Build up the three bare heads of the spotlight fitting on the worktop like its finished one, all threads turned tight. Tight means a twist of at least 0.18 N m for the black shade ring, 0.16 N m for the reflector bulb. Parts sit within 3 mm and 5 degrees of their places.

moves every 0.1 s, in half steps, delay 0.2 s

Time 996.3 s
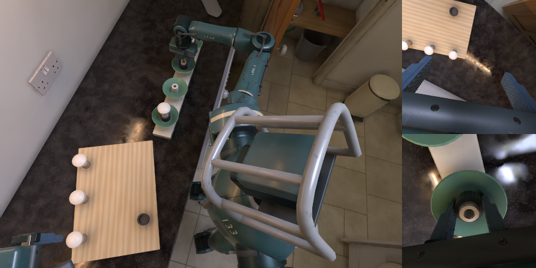C567 R497710424501600500592499460040e566648397 L449611231501600500513500401110e512585204

R496500497502542504500
hold
hold
hold
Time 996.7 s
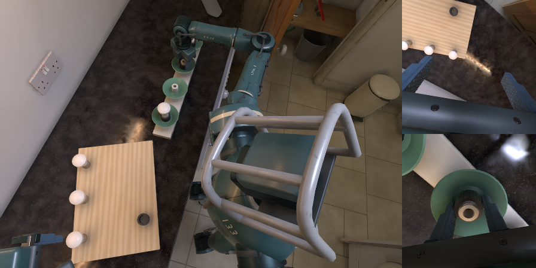C567 R496710423501600500568499427041e566648397 L449611230501600500513500401110e512585203

R497500499499502503514
hold
hold
hold
hold
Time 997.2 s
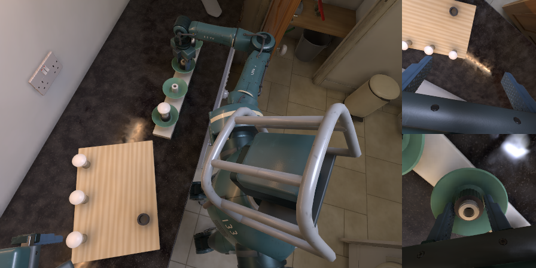C567 R496710423500600500568500427047e566648397 L449611230501600500513500401110e512585204

hold
R501496502 L500496500
R501484502e498484501 L500482500e500482500
R500468500e498466501 L500466500e500464500
R500454500e498454501 L500452500e498456501
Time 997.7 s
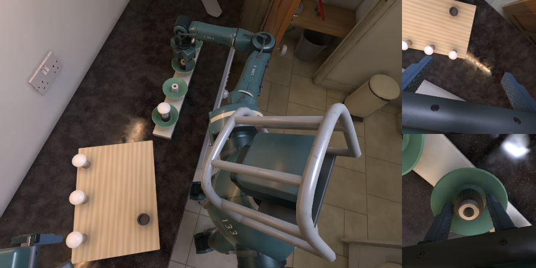C567 R496709423500600500567500426053e566648397 L449611230501600500513500401110e512585204

R500450500e498456501 L500450500e497460504
R500452500e498458501 L498452501e497460504
R500456500e498458501 L500458500e498458501
R500462500e498460501 L500464500e501458497
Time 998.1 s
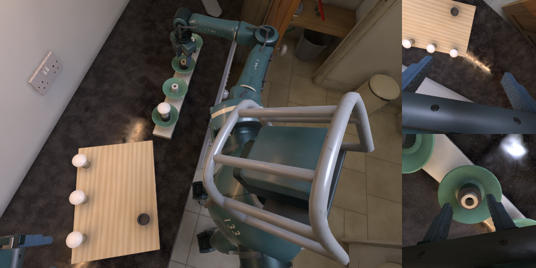C567 R496700423500600500567500426054e566640397 L449601230501600500513500401110e512577204

R500474500e498462501 L500474500e505458493
hold
hold
hold
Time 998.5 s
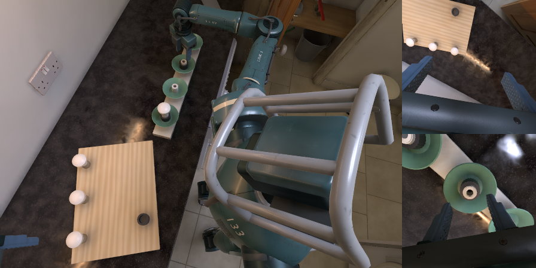C567 R496692423500600500567500426054e566632397 L449593230501600500513500401110e512568204

hold
hold
R486502483499484498500
R467506461499462498500
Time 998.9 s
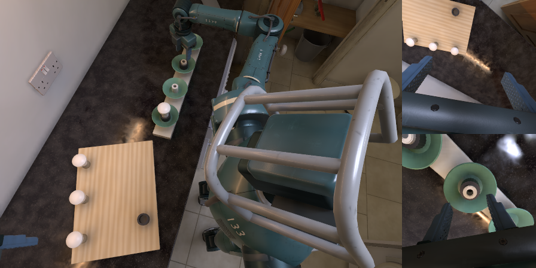C567 R496692423500600500567500426054e566631397 L449593230501600500513500401110e512567203

R447510431500438500500
R433514411500422500500e458504514
R428514396499412498500e443512517
R431514390499408498500e438510516
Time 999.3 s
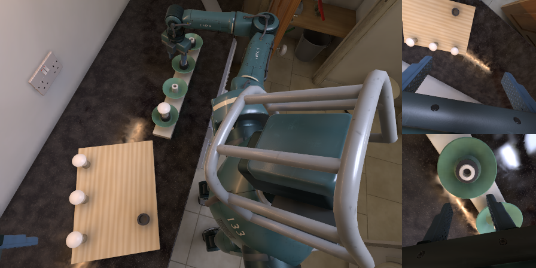C567 R490693415500600500584500445054e563631398 L449593230501600500513500401110e512567203

R436516387500408500500e430506513
R439516383498410501500e424508512
R443514378497410499500
R449514377499410498500
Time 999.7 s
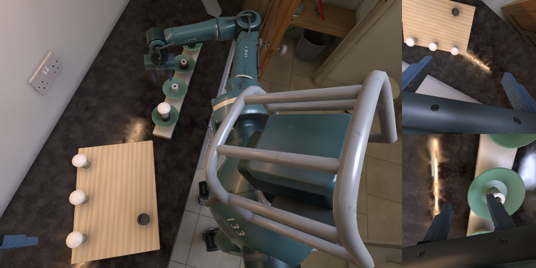C567 R474697389500600500598500518054e550632401 L449593230501600500513500401110e512568204

R454514373500410500500
R458514373498410501500
R463514370497410499500
R470514369497410499500
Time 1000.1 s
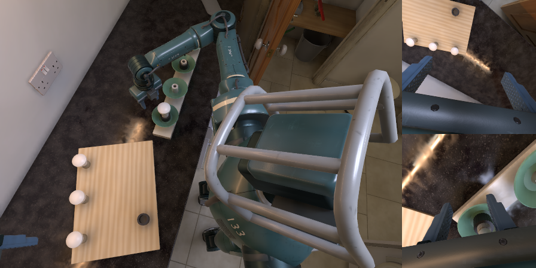C567 R464699363500600501566499575054e530634402 L449593230501600500513500401110e512567203

R475514366498408501500
R481514365500408500500e384514445
R486514364500410500500e389512438
R489512367498412501500e396512427
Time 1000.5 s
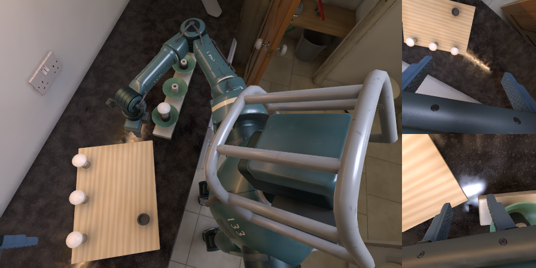C567 R458702339501600500513500599054e506638396 L449593230501600500513500401110e512567203

R498514367497410499500e404516416
R503514367498410501500e411514407 Le502498499
R508514368498410501500
R513512372498410501500
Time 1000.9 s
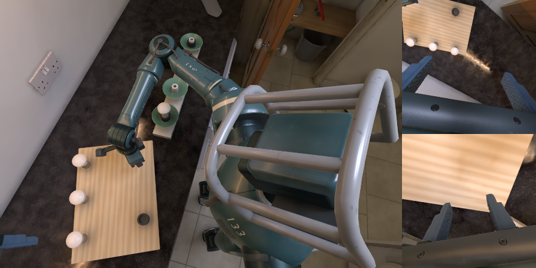C567 R456705307501600500441500581054e483641380 L449593230501600500513500401110e512567203

R518512374498410501500
R523514376498408501500
R526512381500410500500
R529510391500416500500
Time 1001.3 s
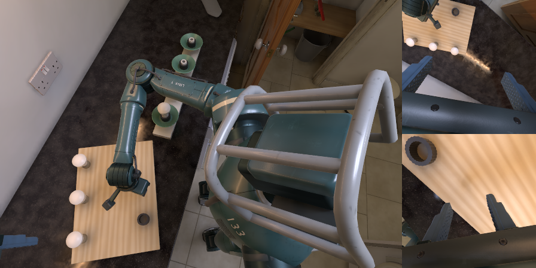C567 R459708280500600500404500526054e468644357 L449593230501600500513500401110e512567204

R525508416498434501500
R518506445498456501500
R509504475498478501500
hold
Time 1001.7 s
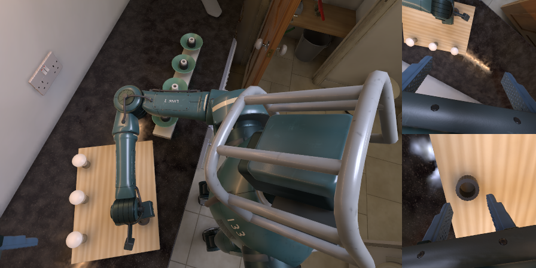C567 R464710260500600501404500472054e461646335 L449593230501600500513500401110e512567204

R500500500
R500500500499500498500
hold
hold
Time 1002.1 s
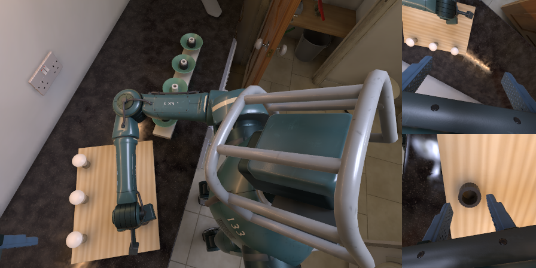C567 R465711258500600500406500466054e461646332 L449593230501600500513500401110e512567204

R499514503
R499528503
R499536503
R498536501501500502500
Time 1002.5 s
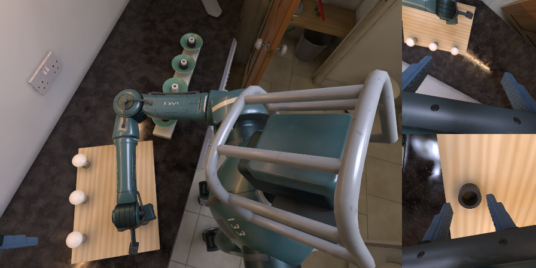C567 R465713258501600500406501466054e461647332 L449593230501600500513500401110e512567203

R500532500
R500526500
R500514500
hold
